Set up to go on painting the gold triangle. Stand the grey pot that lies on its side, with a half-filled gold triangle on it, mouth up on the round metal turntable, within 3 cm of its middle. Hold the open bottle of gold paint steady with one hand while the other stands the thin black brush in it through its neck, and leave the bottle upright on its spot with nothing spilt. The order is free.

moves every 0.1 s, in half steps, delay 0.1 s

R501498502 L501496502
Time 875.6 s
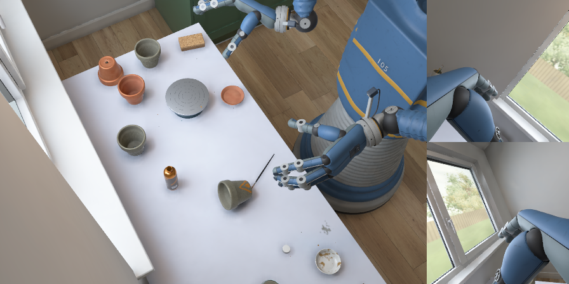C562 R499802520417542463447461575153t526483696i537667699m507668700r478668694e574708583 L553800404410535526531509595154t526517696i537333699m507332700r478331694e702730368

Li499500500m500503500
Li496500500m500531498r500517502
Li493500499m501569477r500566490
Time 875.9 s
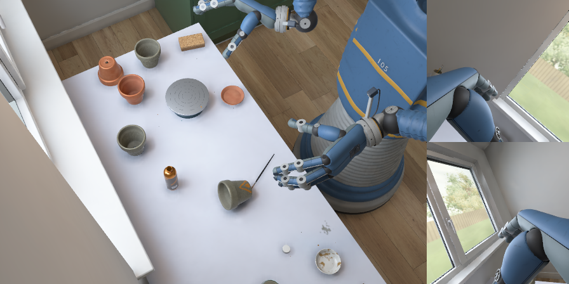C562 R499803520417542463447461575153t526483696i537667699m507668700r478668694e574708583 L553800404410535526531509595154t526517696i537333698m507333700r478331694e702730368

Li492500499m503585440r502593454
Li494499499m503562433r504579417
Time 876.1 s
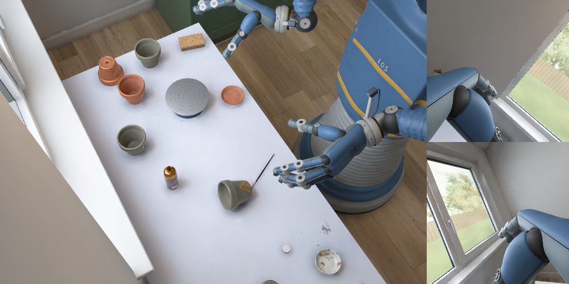C562 R499803520417542463447461575153t526483696i537667699m507668700r478668694e574708583 L553799404410535526531509595140t526517696i533334698m507368695r478358695e702730368

Lm503526452r504536427
hold
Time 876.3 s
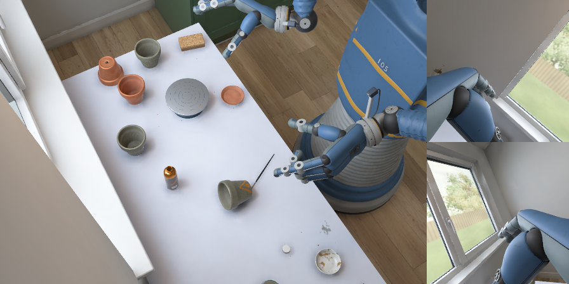C562 R499803520417542463447461575153t526483696i537667699m507668700r478668694e574708583 L553800405410535526531508595113t526517696i528333697m509424644r480428647e703730368

Lm500502490r500500489
L501498502m500500493r500500497
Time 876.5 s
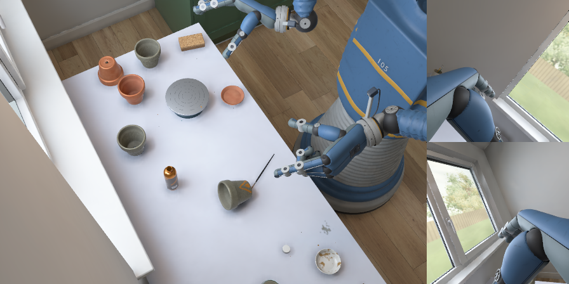C562 R499803520417542463447461575153t526483696i537667699m507668700r478668694e574708583 L553799404410535526531509595111t526518696i527332697m511430627r482435610e702730368

Lm500500495
hold
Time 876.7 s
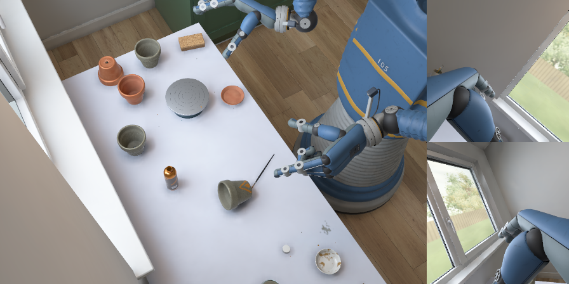C562 R499803520417542463447461575153t526483696i537667699m507668700r478668694e574708583 L553799404410535526531509595110t526518696i527332697m510430621r482435607e702730368

R501500496500500498500 L505496497t500493502i499515503
R500504485499500496500 L513494491t500489502i499520503
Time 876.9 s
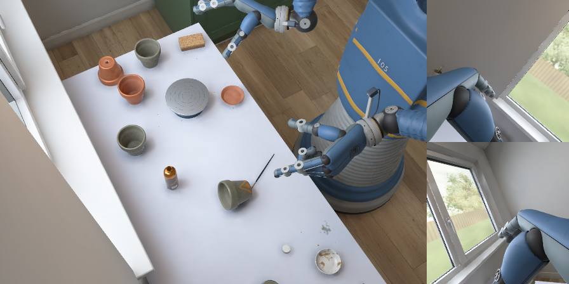C562 R498803520417542463447461575153t526483696i537667699m507668700r478668694e574708583 L553800405410535526531509595110t526518696i527333697m511430620r482435607e702730368

R498516468499502489500 L526492478t500489501i500517501
R494528445499504481500 L545490462t500488500i500510500
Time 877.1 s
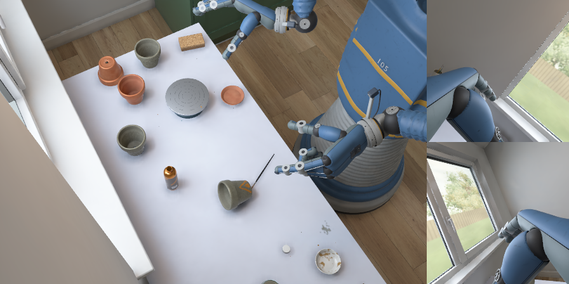C562 R498803518418543463446462576153t526483696i537667699m507668700r478668694e573708583 L554799404410535526531509595093t527509698i526350700m511430620r482435607e703730368

R491542423499506473500 L557486448t500490500i500510500
R490554400498506467500 L564486442t500488500i500512500
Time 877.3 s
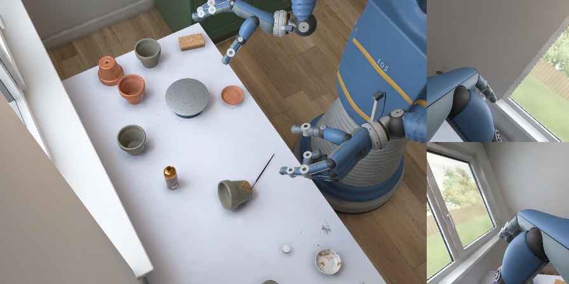C562 R497807513420548464446466577153t526483696i537667698m507668700r478668694e572709581 L558799400410535526531509595084t527502698i527355700m511430620r482435607e708732367

R493562389499504463500 L561486448t500488500i500510500
R498568386499504463500 L548488459t500489500i500510500
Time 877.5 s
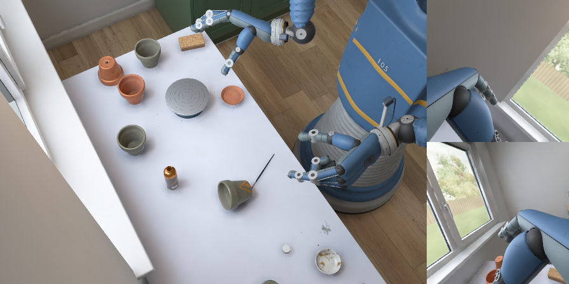C562 R496812505424555466445472579153t526483696i537667698m507668700r478668694e571711576 L563798395410535526531509595073t527495698i527364700m511430620r482435607e718735364

R502568387499502465500 L531490475t500490500i500504500
R506570388498502467500 Lt500490500i500504500
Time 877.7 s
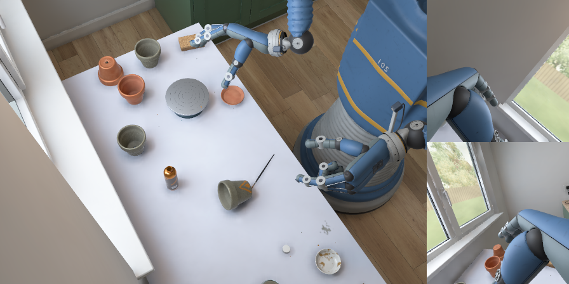C562 R496819495430563468444478580153t526483696i537667698m507668700r478668694e568714570 L567797391410535527531509595063t527488698i527369700m511430620r482435607e727738363

R510570389498502468500 Lt500502500i500501500
R514570388497502470500 Lt500498500i500507500m500500498r500500498
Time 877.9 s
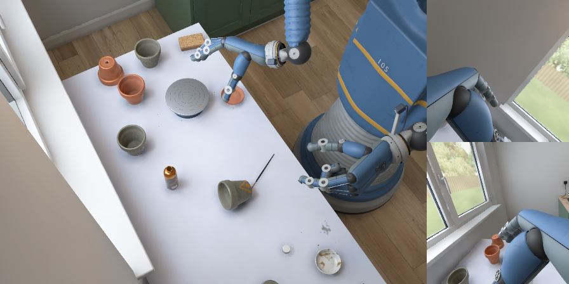C562 R497825485436570469444484581153t526483696i537667698m507668700r478668694e566718563 L568797390410535527531509595056t527482698i527370700m511430620r482435607e730739363

R518568389497500472500 Li500502500m500501500r500501500
R523568388496500474500 Lt500496500m500500501r500500501
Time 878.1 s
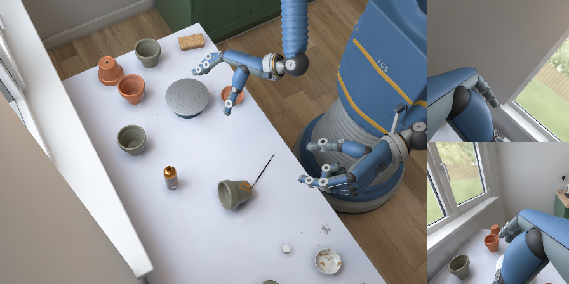C562 R498832475442576470444490582153t526483696i537667698m507668700r478668694e564722555 L568797390410535526531509595057t527484698i527373700m511430619r482435606e730739363

R524568389496500474500 Lt500495500m500500501r500500501
R524570391496500474500 Lt500497500i500503500
